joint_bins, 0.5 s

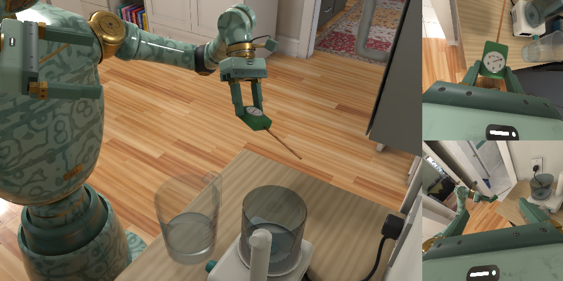R joints 97 41 -35 131 -123 86 28, 429 -57 377, 52 79 -33, 74 -61 -29, 110. L joints 57 50 -15 114 -141 115 -12, 539 268 150, 46 -44 -77, -33 -89 31, 51. Torso joints 247. Camera 897 -380 642, -46 63 -62, 82 57 -2

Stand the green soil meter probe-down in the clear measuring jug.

128 128 128 128 128 128 128 255 191 106 104 105 122 170 197 96 128
